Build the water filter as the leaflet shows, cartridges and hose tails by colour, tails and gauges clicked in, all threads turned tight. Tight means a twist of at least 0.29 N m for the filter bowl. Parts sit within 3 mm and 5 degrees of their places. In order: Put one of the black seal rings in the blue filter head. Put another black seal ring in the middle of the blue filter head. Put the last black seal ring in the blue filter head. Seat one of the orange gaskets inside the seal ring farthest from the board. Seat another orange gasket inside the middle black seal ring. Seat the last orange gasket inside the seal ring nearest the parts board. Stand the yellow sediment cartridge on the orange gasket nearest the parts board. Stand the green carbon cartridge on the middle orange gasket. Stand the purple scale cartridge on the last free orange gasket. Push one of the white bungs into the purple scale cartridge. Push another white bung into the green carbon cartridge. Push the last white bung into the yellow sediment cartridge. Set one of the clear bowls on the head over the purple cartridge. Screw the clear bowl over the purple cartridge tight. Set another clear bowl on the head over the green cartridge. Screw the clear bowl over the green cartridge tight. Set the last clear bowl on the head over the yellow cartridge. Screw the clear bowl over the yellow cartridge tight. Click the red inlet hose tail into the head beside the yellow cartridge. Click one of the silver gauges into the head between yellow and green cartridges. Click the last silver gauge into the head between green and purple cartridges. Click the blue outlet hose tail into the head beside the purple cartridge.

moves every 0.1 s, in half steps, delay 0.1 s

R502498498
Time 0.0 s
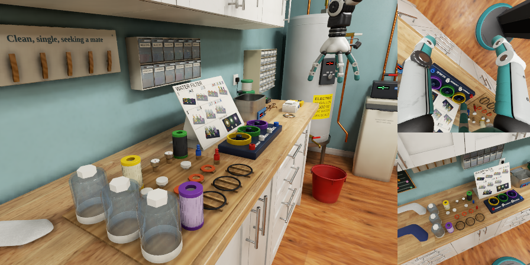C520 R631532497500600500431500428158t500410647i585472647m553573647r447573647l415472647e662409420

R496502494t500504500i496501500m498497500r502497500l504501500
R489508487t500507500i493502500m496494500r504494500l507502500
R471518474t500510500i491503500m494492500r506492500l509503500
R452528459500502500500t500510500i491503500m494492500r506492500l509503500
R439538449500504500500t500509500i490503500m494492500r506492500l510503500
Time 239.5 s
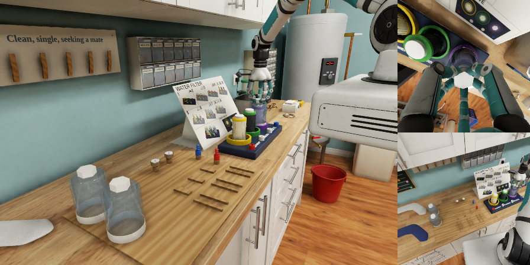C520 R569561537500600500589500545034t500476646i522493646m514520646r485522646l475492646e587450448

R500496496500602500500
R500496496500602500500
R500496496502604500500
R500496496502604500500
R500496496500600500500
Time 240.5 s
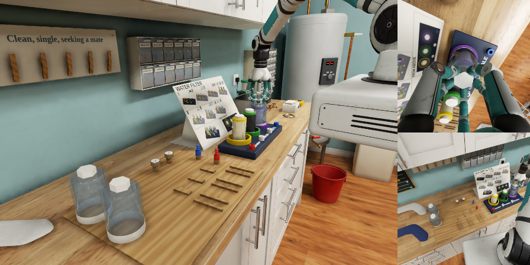C520 R569561537500600500537500407034t500476646i522493646m514520646r485521646l475492646e587450448

hold
R500494496t500510495i486505493m491488493r507486493l515506493
R498492496t500501500i499500500m500499500r500499500l501500500
R498490496t500499500i501500500m500501500r500501500l499500500
R500488496
R500488496t500500499i500500499m500500499r500500499l500500499
R500490496500496500500t500500499i500500499m500500499r499500499l500500499
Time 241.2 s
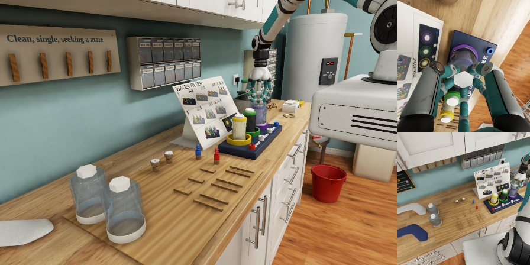C520 R569560537500600500536500407038t500473647i525492647m515522647r484523646l473491647e587450448

R500494496500474500500t500496499i504499499m503504499r497503499l496499499
R500496498500448500500t500492500i508497500m505506500r495505501l493499500
R500498498500424500500r496505501
R500498498500406500500t500496501r498502501l497499501
R500498496500398500500
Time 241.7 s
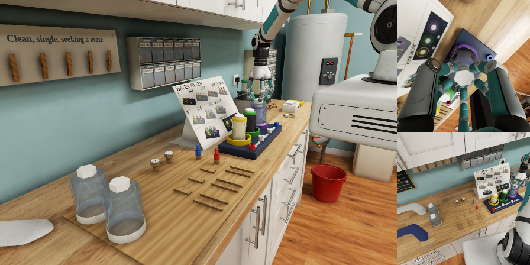C520 R569559537500600500567500425051t500466646i531490646m519526646r480527646l468490646e587450448

R500500496500398500500
R500500496500398500500
R500498498500398500500
R502498498500398500500
R502498498500398500500
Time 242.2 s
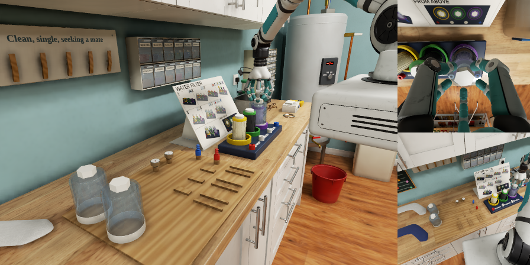C520 R569560537500600500599500513053t500465647i533489647m520528646r480528646l467489647e587450448

R500498496500398502500
R500498496500398502500
R502498498500398500500
R502498498502398500500
R500498498500396500500
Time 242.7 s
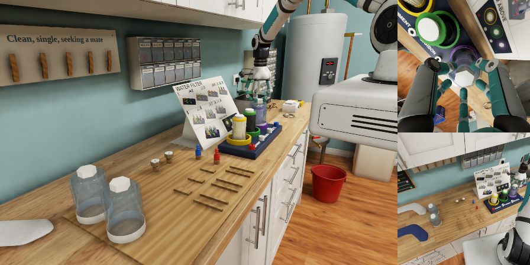C520 R569560537500600500546500589053t500465647i533489647m520528646r480528646l467489647e587450448

R500498498500396500500
R500500498500398500500
R500500496500398500500
R500498496500398500500
R500498498500398500500
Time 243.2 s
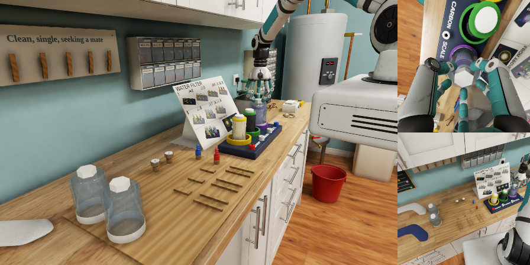C520 R569560537500600500452500587053t500465647i533489647m520528646r480528646l467489647e587450448

R500498498500398500500
R500498496500400500500
R500498496502414500500
R502498498502436500500
R502498498500464500500
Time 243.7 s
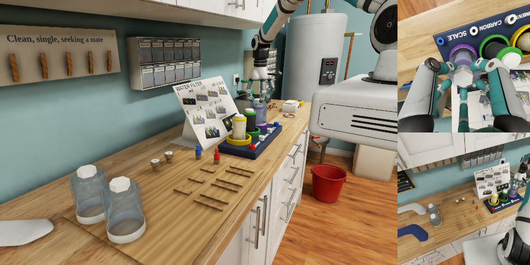C520 R569560536500600500401500514053t500465647i533489647m520528646r480528646l467489647e587450448

hold
hold
hold
Rt500504500i497501500m498498500r502498500l504502500
R500500498t500505500i496502500m497497500r503497500l505502500
Rt500505500i496502500r503496500l505502500
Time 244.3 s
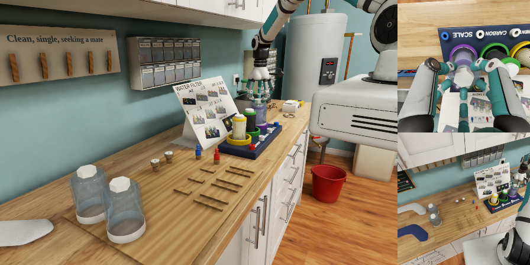C520 R569560537500600500400500499052t500466647i533489646m520527646r480527646l468489647e587450448

R500502496t500505500i495502500m498497500r503496500l506502500
Rt500505500i495501500m498497500r503496500l506502500
R500500498500504500500t500505500i495501500m498497500r503496500l501500499
R500500496500524500500t500500499i495501500m498497500r503496500
R500500496500550500500t500499499i495502500m498497500r499500500l500500499
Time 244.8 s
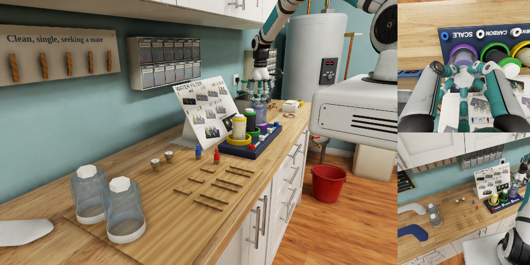C520 R569561537500600500400500500039t500473647i526491647m517523646r484522647l473492647e587450448

R500500496500574500500i500501500m498496501r499500500
R500500498500592500500m498496500
R500500498500598500500i497502499m499499499r501497499l502500499
R502500498500600500500t500514494i479507489m488485489r512482489l520505490
R502498496500600500500t500526485i463512474m478472475r521469475l536510476
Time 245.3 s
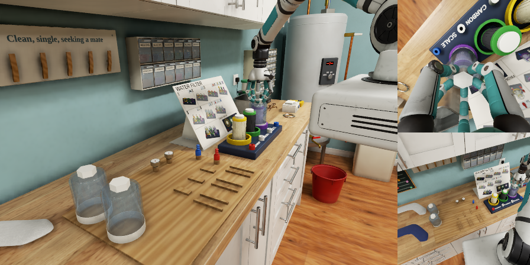C520 R569561537500600500424500565038t500472646i524492647m516519647r485523647l471492647e587450448

R502498496500600500500t500532478i456515461m473465463r526461462l545513464
R502496496500600500500m474466464
R504496496500600500500t500530480m474467465r524462464
R502496496500600500500i458514463l543513466
R502494496500600500500t500529480r523461464l542513466
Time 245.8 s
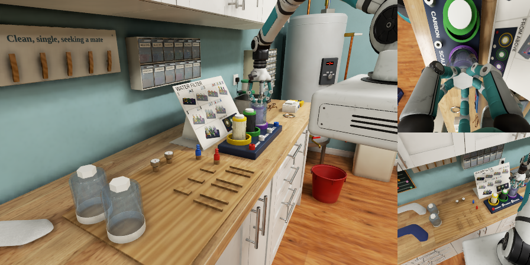C520 R569562537500600500508500600032t500476644i521493646m515517645r488522645l474492645e587451448

R502494496500600500500
R502496494500600500500
R502494494500598500500
R502494494500596500500
R500494494500584500500
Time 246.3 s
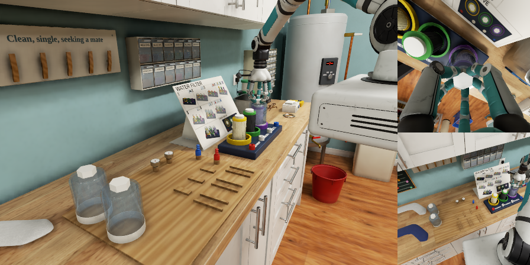C520 R569562537500600500586500552032t500476644i521493646m515517645r488522645l474493645e587451448

R500494494500564500500
R500494494500536500500
Ri458515462m473468465r522461464l542514466
hold
hold
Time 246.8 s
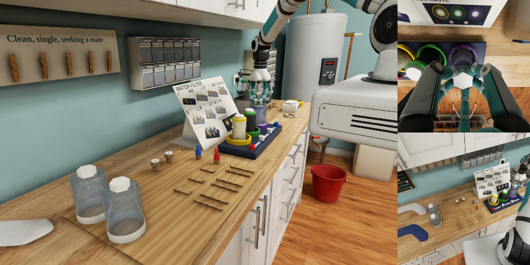C520 R569562537500600500600500506032t500476644i521492646m515517645r488522645l474493645e587450448

R500494494500534500500
R500494494500564500500
R498494494500548500500i459517462m472468465r520459464l542512466
Ri459519462m469470465l542509467
R500494496500506500500i459521462m467471465r515457464l542506467
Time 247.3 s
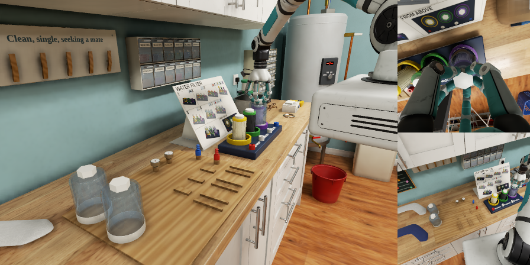C520 R569562537500600500597500477032t500476644i521489646m519515645r493524645l475497645e587450448

hold
Rt501529481i459522461m466472465r514456464l542505467
hold
R500494496498514500500t501529481i459523461r513456464l543504467
R500494496498522500500
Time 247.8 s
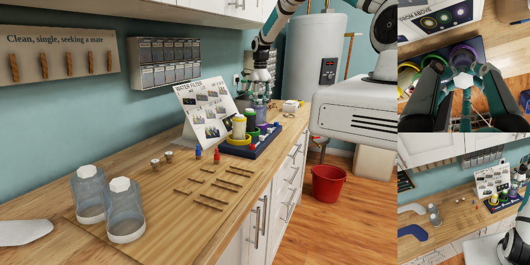C520 R569562537500600500597500475032t500476644i521490646m518515645r492524645l475496645e587450448

R500494496500518500500t501529480m465473464r513455463l543504466
Rt501529480i460524460l543503466
Rt501529481i460525461r512454463
Rt501529480m464474464r511454463l544502466
Rt501523487i464520470m470475473r512461471l535505476
R498492496500504500500t500508496i487508493m489491494r503485494l514501494
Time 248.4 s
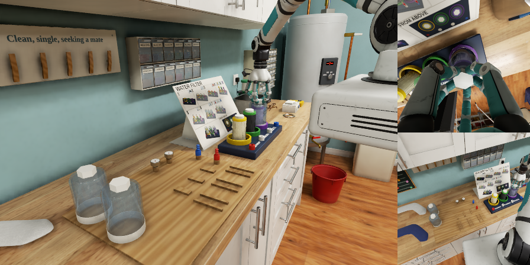C520 R569562537500600500595500469032t500476644i521490646m518515645r492524645l475496645e587450448

R498492496500502500500t500499500i499500500m500500501r500500501l501500500
R500490498i499500500m500501500r499500500l500499500
R500488498t500500499i500500499r499500499l500500499
R500480496t500500499i500501499m499500499r499499499l500500499
R498466494500500500500t500498500i502500499m500502499r499501499l498499499
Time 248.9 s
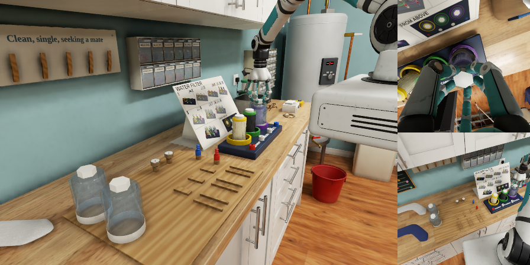C520 R569561537500600500595500469038t500474645i523488647m521517646r491527646l473495646e587450448

R495448488t500493501i508499500m503508500r493504500l494497500
R489440479t500493501i509499500m502510500r491503500l494495501
R474444459t500495501i508500500m501509501r491502501
R457458436500494500500t500497501i504501500m499505501l498497501
R446472419500480500500m499503501r497500501l499498501
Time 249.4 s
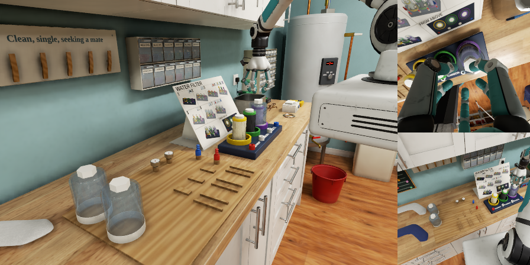C520 R565548530500600501595500469051t500467646i532488646m522526646r482529646l468491646e586441442

R441484411498466500500
R441490409498450500500
R441494411498436500500
R441498411500424500500
R441500411500414502500
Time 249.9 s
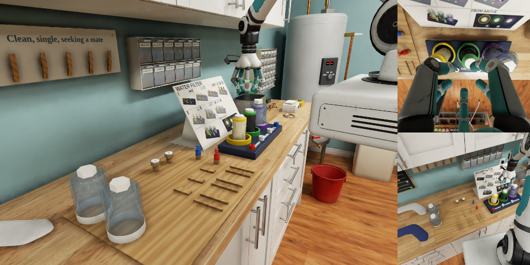C520 R548545507501600500599499514054t500466646i532489646m521528647r480529647l467489647e581427428

R443502413498410502500
R445502415498408500500
R446504417498406500500
R448504421500406500500
R450504421500406500500
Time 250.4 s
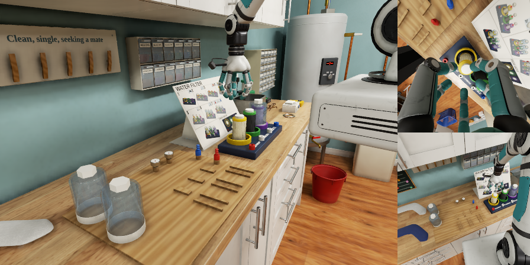C520 R532546483500600500553500585054t500466646i532489646m521528647r480529647l467489647e575421416

R450502421498406500500
R448504421498406500500
R446506419498406502500
R446506417498408502500
R445504415500408500500
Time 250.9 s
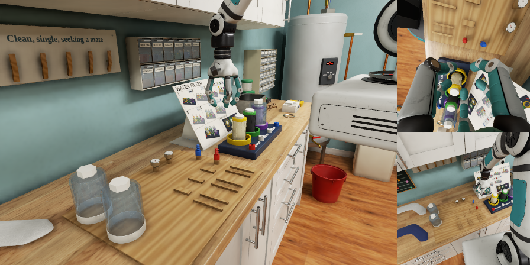C520 R517547461500600500466500594054t500466646i532489646m521528647r480529647l467489647e570417406

R443506413500412500500
R443506413498416500500
R443506411498424502500
R443506411498434502500
R443508411500444500500
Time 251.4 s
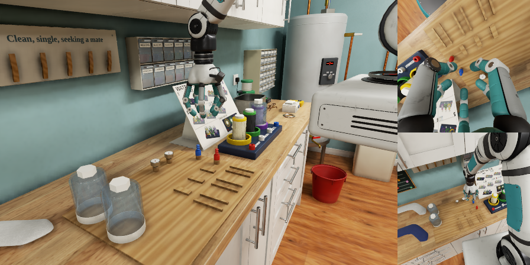C520 R500549437500600500409500542054t500466646i532489646m521528647r480529647l467489647e564417398

R443508413500452500500
R443506413498460502500
R443506413498468502500
R443506411500476502500
R443506411500482500500
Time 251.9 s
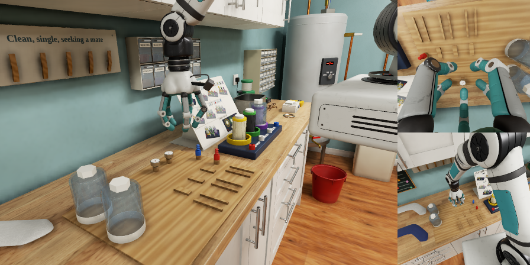C520 R483552413500600500400500504054t500466646i532489646m521528647r480529647l467489647e555419389

R443508411498488500500
R443508413498492502500
R443506413
R443506413500498502500
R443506413
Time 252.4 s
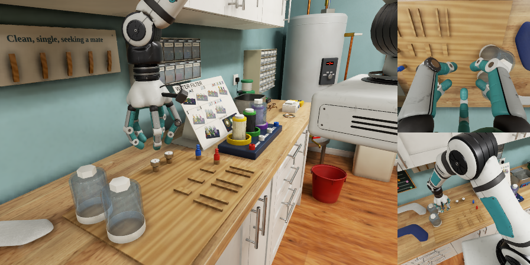C520 R466554388500600500400500495054t500466646i532489646m521528647r480529647l467489647e545425380

R447506415
R454506427
R463504442
R476500463
R487500477
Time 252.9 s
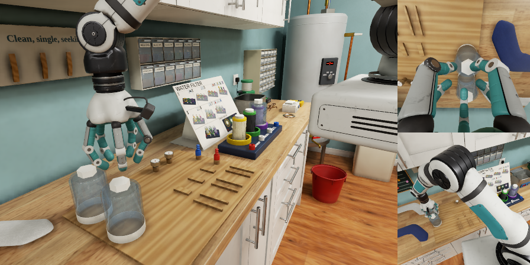C520 R453557368500600501400500494054t500466646i532489646m521528647r480529647l467489647e536433371

R497498490
hold
hold
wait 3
R506498502
R506498504
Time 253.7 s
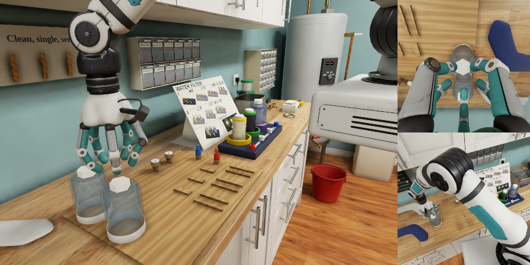C520 R451557366500600500400500494054t500466646i532489646m521528647r480529647l467489647e535434369

hold
hold
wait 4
R504504500500498500500
R504512500500494500500
R504516500500490500500
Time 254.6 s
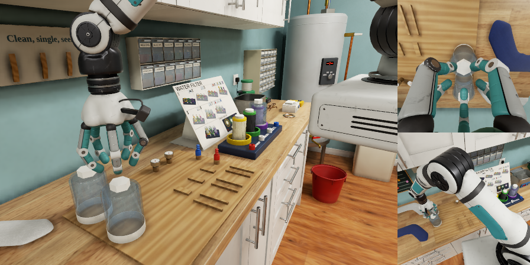C520 R452557367500600500400500494054t500466646i532489646m521528647r480529647l467489647e535434370

R504516498500486500500
R504518498500488500500
R504522500500494500500
R504530500
R502534500
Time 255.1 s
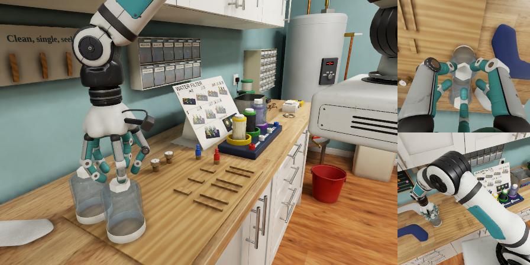C520 R452563367500600500401500485054t500466646i532489646m521528647r480529647l467489647e533437370

R502528500
R504516500
R504504500
hold
hold
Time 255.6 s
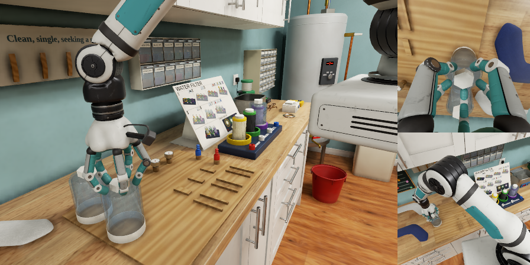C520 R452569367500600500401500485054t500466646i532489646m521528647r480529647l467489647e530441369

Rt500503500i498501500m498497500r502497500l504501500
Rt500504500i496502500m497496500r502495500l505501500
Rt500504500m497496500r503495500l505501500
Rt500504500i496502500m497496500r503495500l505502500
Rt500504500i496501500m497496500r503496500l505502500
Rt500504501i496501501m497496500r503496500l505502500
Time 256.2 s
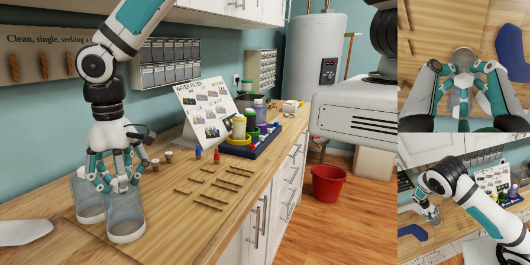C520 R452569367500600500401500485043t500470646i529491646m518524647r483524647l472491647e530441369

Rt500504501i496501501m497496500r500500499l501500500
Rt500502500i495502500m499500499
Rt500502499i498501499m498498499r501497499l503501499
Rt500510495i488504494m491488493r510486494l516506493
Rt500517492i479506488m486480488r515478488l525509487
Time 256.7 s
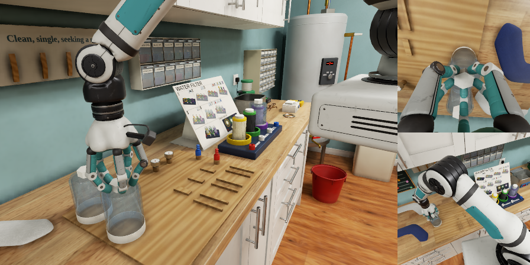C520 R452569367500600500401500485038t500474647i525492647m516522647r484523647l474491647e530441369

Rt500517491i477507487m485479486r515478486l525509486
R504490500t500517491i477507487
R504476500t500517491m484480486r514478486l524510485
R508456506i477508487l525510485
R515434519t500518491i476508486m484479485r515477485l526510484
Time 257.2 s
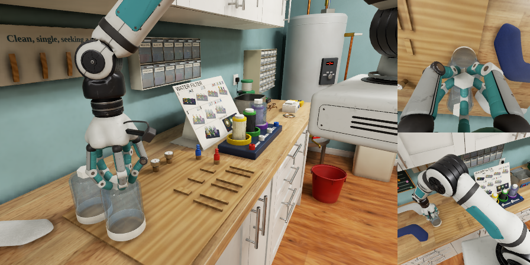C520 R452567367500600500401500485034t500476646i523492646m515520646r486522646l476491647e531439369

R528424538t500520489i474509483m482476482r516474482l528511481
R543428560t500522488i471509481m481474480r518472480l531512479
R554440575l531513479
R560452581t500522487r518472479
R560458583m480474480
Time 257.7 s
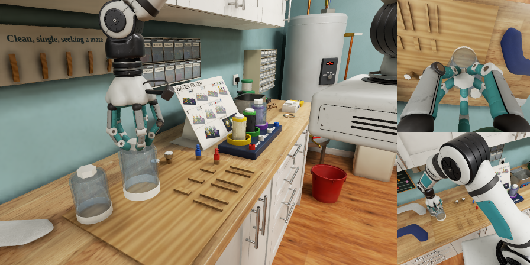C520 R462549382500600500401500485034t500476646i523492646m515520646r486522646l476491646e543427375

R561462585500502500500
R561464585
R563466586500504500500
R563468588
R563470588502504498500
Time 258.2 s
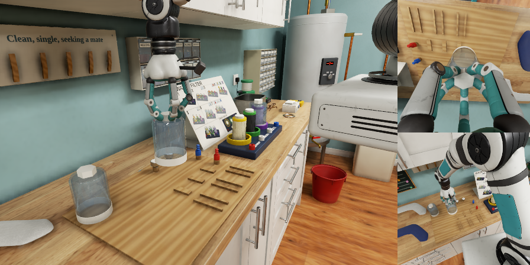C520 R479540405499600499401499487034t500476646i523492646m515520646r486522646l476492646e557417383

R563472588502504498500i471510481r517471479
R563472588
R563472588500504500500
R563474588
R565476590500504498500
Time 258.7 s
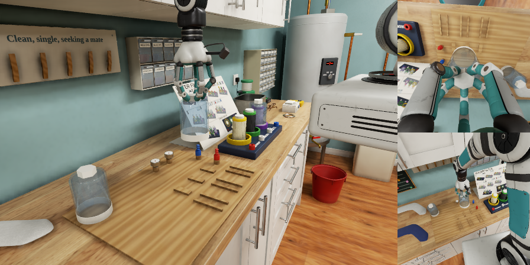C520 R495533429499600499400499490034t500476646i523493646m515520646r486522646l476492646e569412389

R563478590t500521488l531514479
R563480590502502500500
R565482590502502500500
R565482588
R565486590502502498500
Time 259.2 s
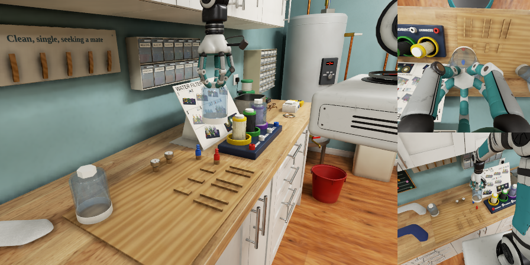C520 R513528454500600499400500492034t500476646i523493646m515520646r486522646l476492647e576411395

R565488590
R565492590500502500500
R565494590500502500500r516470479l530515478
R565498590
R565500590
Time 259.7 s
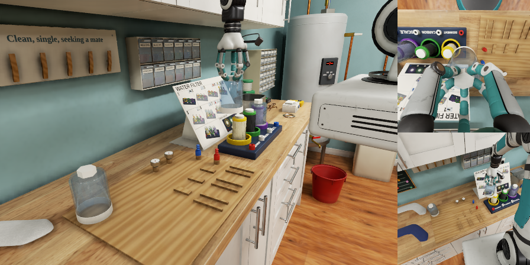C520 R530526479500600499400500494034t500476646i523493646m515520646r486522646l476492646e579413404

R565504588
R563508588
R563510586
R558510577
R549508565
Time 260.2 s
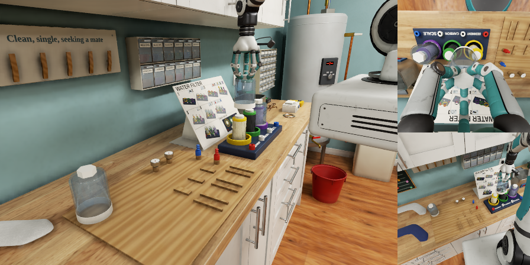C520 R547529503500600499400500494034t500476646i523493646m515520646r485522646l476492646e582420418

R535506548
R522504529
R513500513
hold
R502496498i472509482l530516478
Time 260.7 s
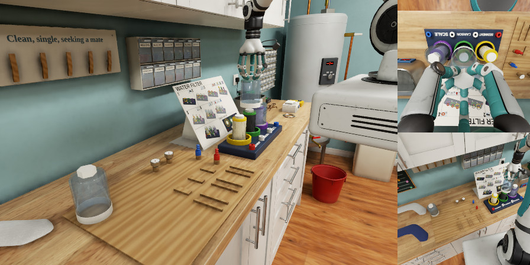C520 R555531513500600500400500494034t500476646i523493646m515520646r485522646l476492646e584425426

hold
hold
R500498498
hold
R498498496
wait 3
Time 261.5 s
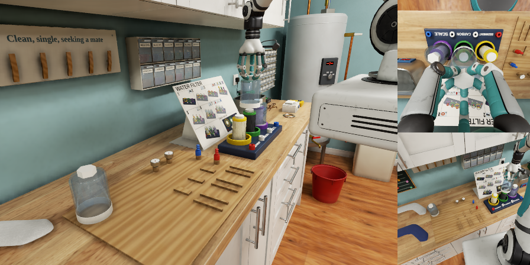C520 R554531513500600500400500494034t500476646i523493646m515520646r486522646l476492646e584425426

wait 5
Rt500521489i473509483r515469479
R502496498
hold
hold
R502512498502500500500
R502530496504500502500
R505552490510500505500
R507566484516500505500m480475480l530517479
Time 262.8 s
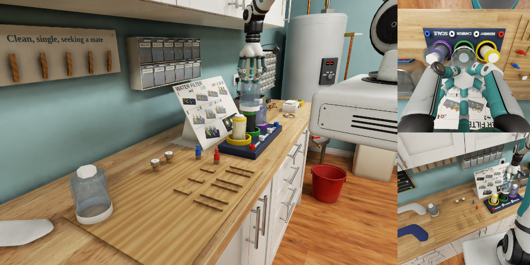C520 R554536513499600502400499494034t500476646i523493646m515520646r485522646l476492646e584425426

R507576484516500503500
R503576488510500503500
R500560494
R502540498
R502520498
